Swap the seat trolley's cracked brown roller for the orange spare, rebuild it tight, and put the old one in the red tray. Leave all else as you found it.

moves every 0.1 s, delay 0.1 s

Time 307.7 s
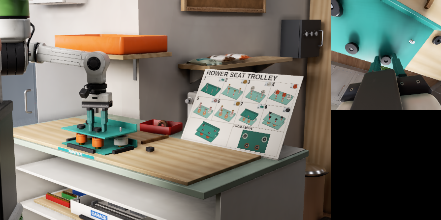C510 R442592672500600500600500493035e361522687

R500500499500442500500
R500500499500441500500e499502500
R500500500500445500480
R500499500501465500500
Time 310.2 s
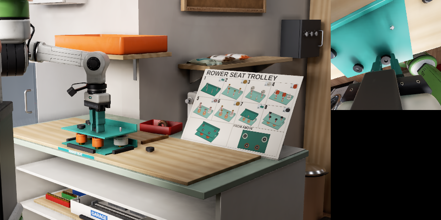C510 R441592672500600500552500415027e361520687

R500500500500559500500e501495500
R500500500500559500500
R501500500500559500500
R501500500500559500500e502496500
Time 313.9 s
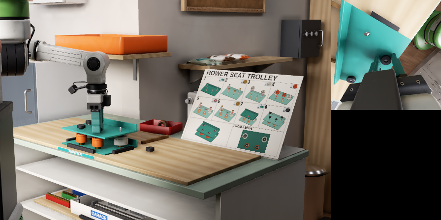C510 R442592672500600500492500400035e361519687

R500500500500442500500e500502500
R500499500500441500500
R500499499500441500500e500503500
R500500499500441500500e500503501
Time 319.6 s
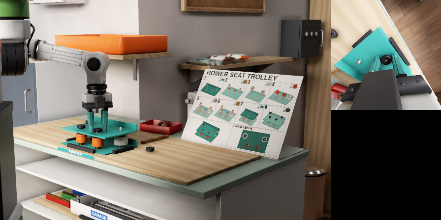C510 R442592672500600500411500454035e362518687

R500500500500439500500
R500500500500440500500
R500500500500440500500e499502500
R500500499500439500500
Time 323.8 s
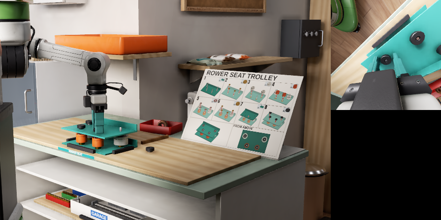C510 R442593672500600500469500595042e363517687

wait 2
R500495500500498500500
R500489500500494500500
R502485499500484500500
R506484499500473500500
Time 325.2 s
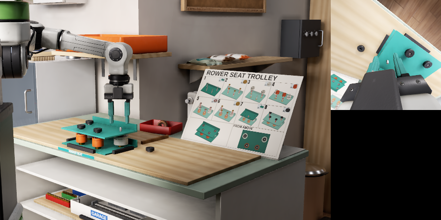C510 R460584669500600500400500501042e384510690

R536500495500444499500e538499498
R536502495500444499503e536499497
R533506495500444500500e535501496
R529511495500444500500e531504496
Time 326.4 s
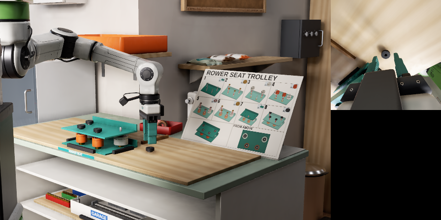C510 R486600665500600500529500404045e411518688

hold
R500503501
R500508501
R500514501
R500516500e502508500
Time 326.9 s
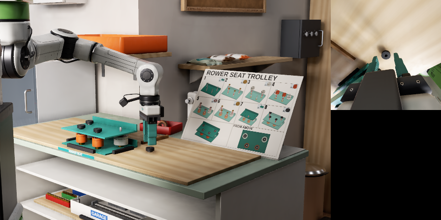C510 R486602665500600500529500404045e411519688

R501514500e504504499
R501509500
R500504500
hold
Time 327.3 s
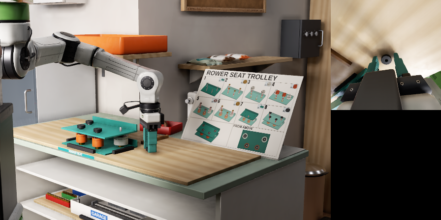C510 R486607665500600500529500404045e412521688

R500500500500500500470
hold
hold
R500499499
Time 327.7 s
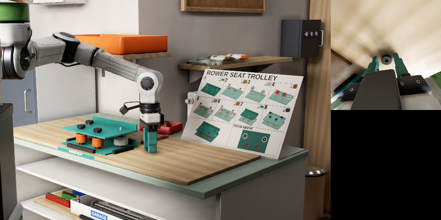C510 R486608666500600500529500404043e412521688

hold
hold
hold
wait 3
R500494500500497500500
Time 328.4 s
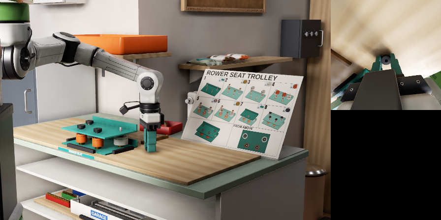C510 R486607665500600500529500404027e412521688

R500486500500491500500
R500475500500477500500
R500467500500462500500e495479500
R500464500500450500500e496475499
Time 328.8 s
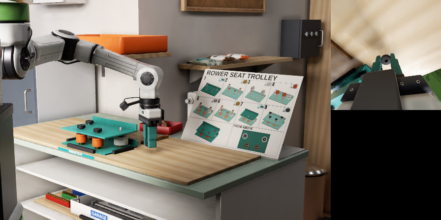C510 R486602665500600500543500410027e411518688

R498465500500444500500e496475498
R492472503500441500500e490479499
R486478507500440500500e483479500
R476487512499440500500e474482501
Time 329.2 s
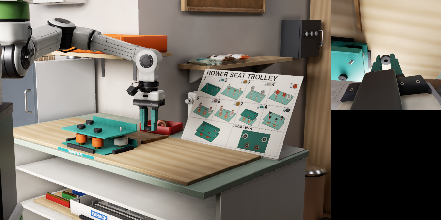C510 R485588666500600501594500466027e408508688

R469493516499441500500e468483501
R464497518500441500500e464485500
R464498517500441500500e465484498
R466501516500445500500
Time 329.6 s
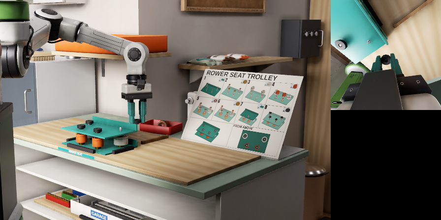C510 R474584672500600500587500549027e396501688

R471503514500452500500
R480506509500468500500
R489507505500483500500
R496505502500493501500
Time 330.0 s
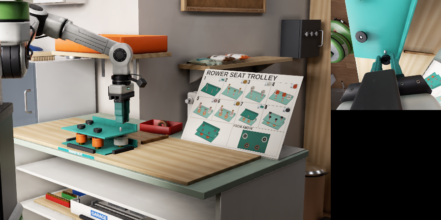C510 R462585677500600500542500591027e385498687

hold
R501500499
hold
hold
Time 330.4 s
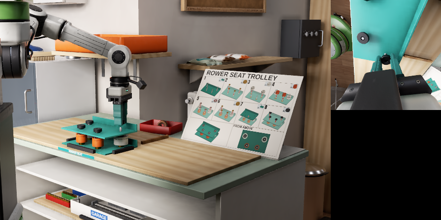C510 R461587678499600500532500595027e385498687

R500502500
R500504500e502499500
R500507500500501499500
R501509500500503499500
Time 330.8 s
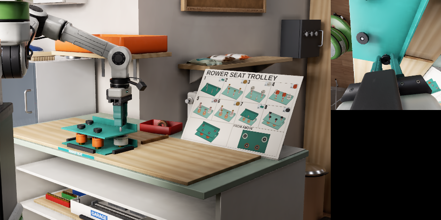C510 R461588678500600500533500594027e385498687

R500509500500512500500
R500505500500521500500
R500502500500523500500
R500501500500524500500e499504501
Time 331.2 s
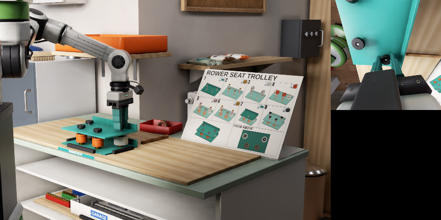C510 R461591678500600500551500586027e385501688

R500501500500537500500
R500501500500552500500e498506501
R500501500500560500500
R500501499500561500500e499507501
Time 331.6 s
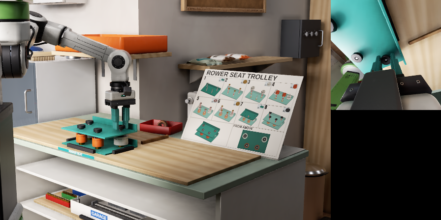C510 R461591678500600500590500543027e384503689

R500502499500562500500
R500502499500562500500e497509502
R500502499500562500500e499506501
R500502499500562500500
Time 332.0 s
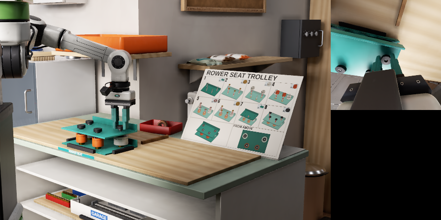C510 R461591678500600500590500457027e383507689

R500502500500563500500e498508501
R500502500500563500500
R500502500500562500500e499507501
R500502500500562500500
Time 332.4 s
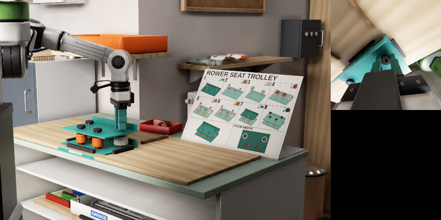C510 R461591678500600500523500403027e382509690

R500502500500562500500e498506501
R500502500500562500500
R500502500500562500500e500503500
R500502500500562500500
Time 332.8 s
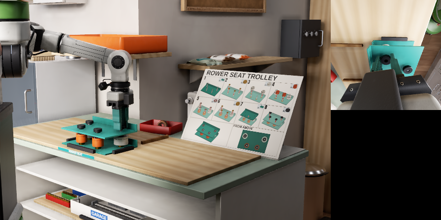C510 R461591678500600500449500414027e382512690

R500502500500563500500e498506501
R500502500500563500500
R500502500500562500500e501502500
R500502500500562500500
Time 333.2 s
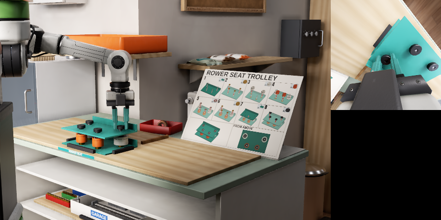C510 R461591678500600500400500497027e381514690

R500502500500562500500e501503500
R500502500500562500500
R500502500500562500500e501503500
R500502500500558500500
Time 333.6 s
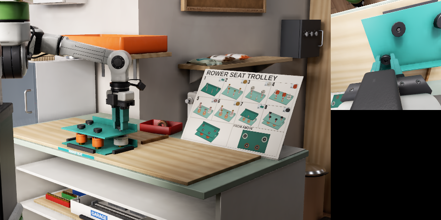C510 R461591678500600500435500576027e381515690

R500502500500537500500
R500502500500515500500
hold
hold
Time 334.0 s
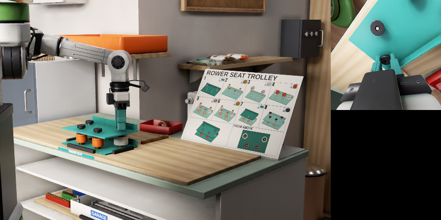C510 R461591678500600500474500597027e381516690

R500502500500500500510
R500502500500500500508
hold
hold
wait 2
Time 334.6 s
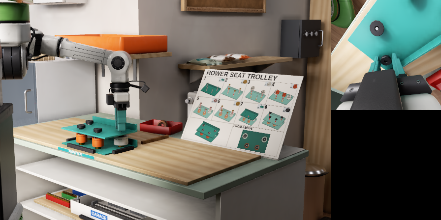C510 R461592678500600500474500597035e381516690

R500499500500496500500
R500499500500476500500e501496500
R500499500500455500500
R501499499500444500500e501496500
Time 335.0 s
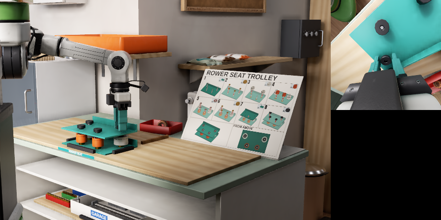C510 R461592678500600500461500592035e381516690

R500500499500442500500
R500499500501441500500e500496500
R500500500500441500500e500496500
R500500500500441500500
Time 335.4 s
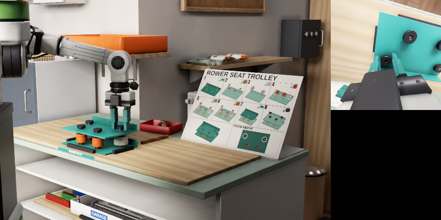C510 R461592678500600500403500524035e381515690

R500500500500441500500e502495499
R500499500500441500500
R500499500500442500500e500496500
R500499500500442500500e501495500
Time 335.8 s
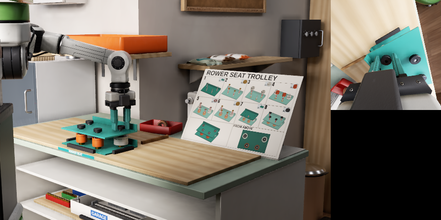C510 R461592678500600500418500443035e381513690

R500500500500441500500
R500500499500441500500e503494499
R500499500500441500500
R500500500500442500500e503493499
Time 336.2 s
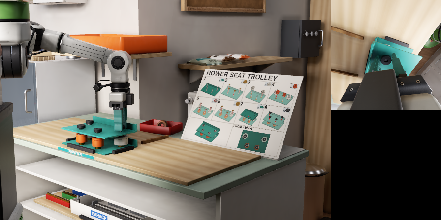C510 R461592678500600500477500403035e382511690

R500500500500441500500
R500499499500441500500e502493499
R500499499500441500500
R500500500500442500500e502493499
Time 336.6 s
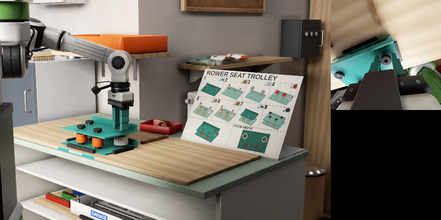C510 R461592678500600500558500418035e383509689

R500500500500442499500
R500499500500441500500e501493499
R500499500500441500500
R501500500500441500500e503492499
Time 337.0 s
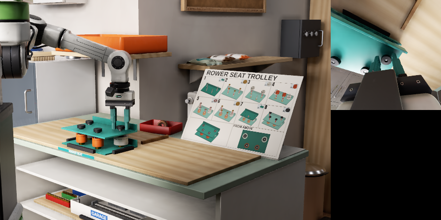C510 R461592678500600500599500489035e383506689

R500500500500442499500
R500499500500442500500e502489498
R499500500500445500480
R500499500500464500500
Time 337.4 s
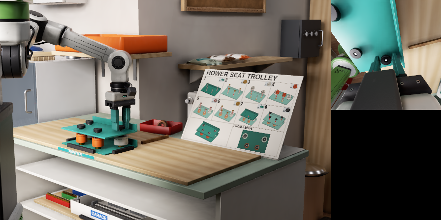C510 R461591678500600500567500574035e385503689

hold
hold
hold
R500500500
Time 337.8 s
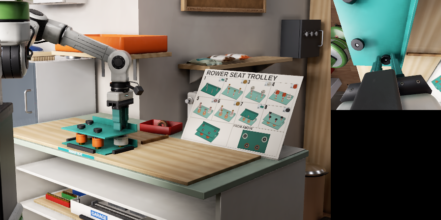C510 R461591678500600500550500587027e385502688

R500500500500504500500
R500500500500523500500e498503501
R500500500500545500500
R500500500500557500500e498506501
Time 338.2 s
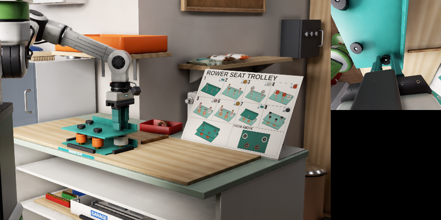C510 R461591678500600500561500580027e385502688

R500500500500559500500
R500500500500559500500e499506501
R500500500500559500500
R500500500500559500500e499506501
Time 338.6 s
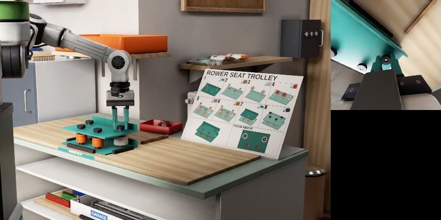C510 R461591678500600500600500498027e384505689

R500500500500559500500
R500500500500559500500e498507501
R500500500500559500500
R500500500500559500500e498506501
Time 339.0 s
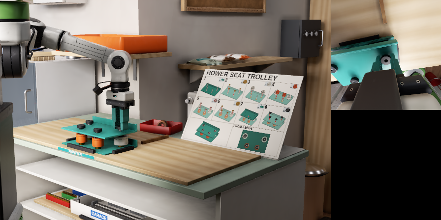C510 R461591678500600500572500431027e383508689

R500500500500559500500
R500500500500559500500e501503500
R500500500500559500500
R500500500500559500500e500503500
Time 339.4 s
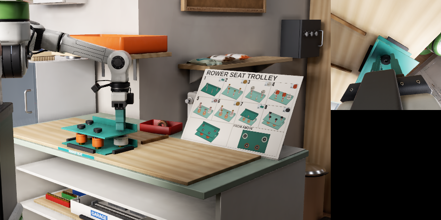C510 R461591678500600500486500401027e382511690

R500500500500559500500
R500500500500559500500e498505501
R500500500500559500500
R500500500500559500500e501501500
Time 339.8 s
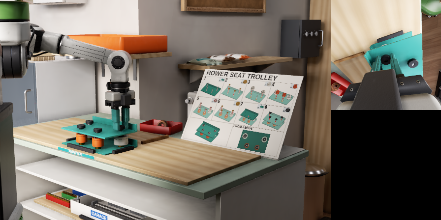C510 R461592678500600500422500437027e381513690

R500500500500559500500
R500500500500560500500e500502500
R500500500500560500500
R500500500500559500500e500502500
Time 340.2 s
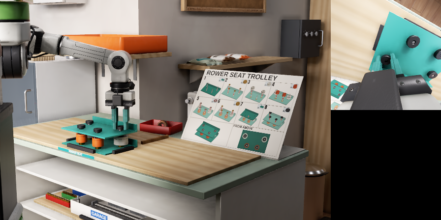C510 R461592678500600500404500527027e381514690

R500500500500559500500
R500500500500559500500e500502500
R500500500500555500510
R500500500500536500508
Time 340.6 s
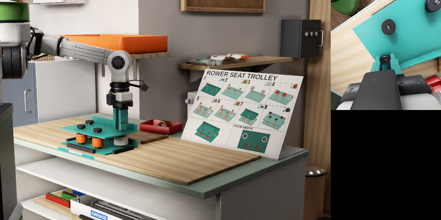C510 R461592678500600500457500590027e381516690

hold
hold
hold
hold
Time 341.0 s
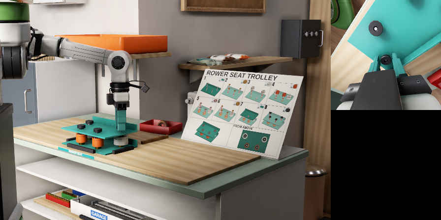C510 R461592678500600500477500597037e381516690

hold
hold
R500500499500477500500e501496500
R500500500500453500500
R500500500500442500500e500497500
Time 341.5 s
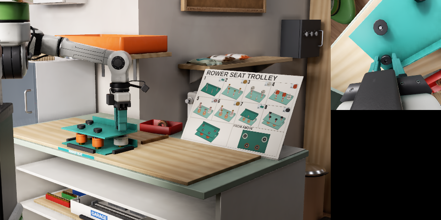C510 R461592678500600500457500590035e381516690

R500500500500442500500
R500499500500442500500e500496500
R500500500500441500500
R500500500501441500500e503493499
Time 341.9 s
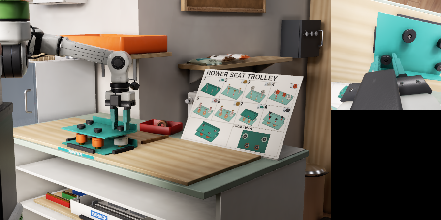C510 R461592678500600500404500528035e381515690

R500500499500441500500
R500498499500441500500e502494499
R500499500500441500500
R500500500500442500500e501496500
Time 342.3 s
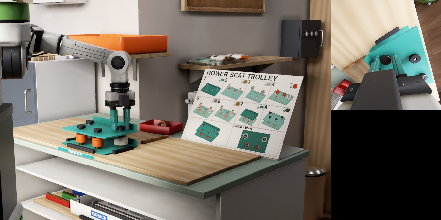C510 R461592678500600500416500446035e381513690

R500500500500442500500
R500499500500441500500e503494499
R500500500500441500500
R500499500500441500500e502493499
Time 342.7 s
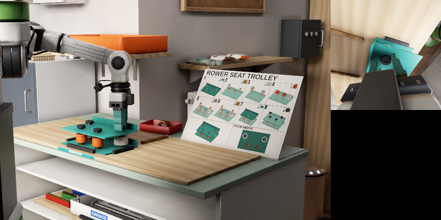C510 R461592678500600500484500401035e382512690

R500500500500441500500
R500500500500442500500e501495500
R500500500500442500500
R500499500500441500500e502493499
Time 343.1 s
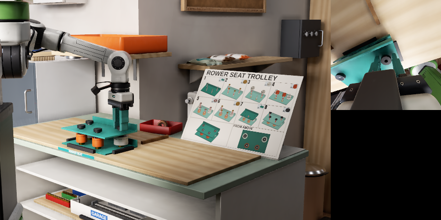C510 R461592678500600500563500423035e382510690

R500500499500441500500
R500499499500441500500e501493499
R500500500500441500500e502491499
R500500500500442500500
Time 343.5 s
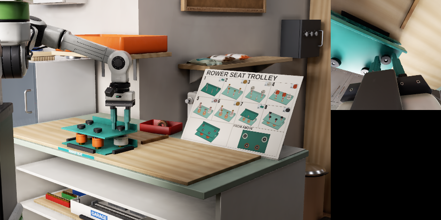C510 R461592678500600500600500497035e383507689

R500500500500442499500e502491498
R500499500500441499500
R500499500500445500480
R500500499500465500500
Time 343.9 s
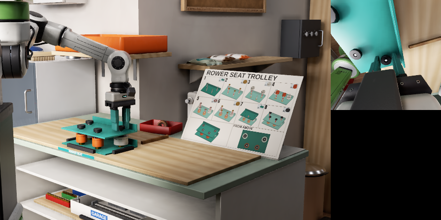C510 R461592678500600500569500572035e384503689

R500500500500486500500
hold
hold
hold
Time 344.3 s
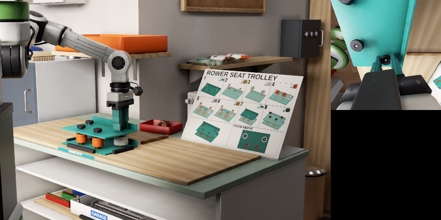C510 R461592678500600500552500585027e384503689

R500500500500504500500e502496499
R500500500500524500500
R500500500500545500500
R500500500500556500500e496508502
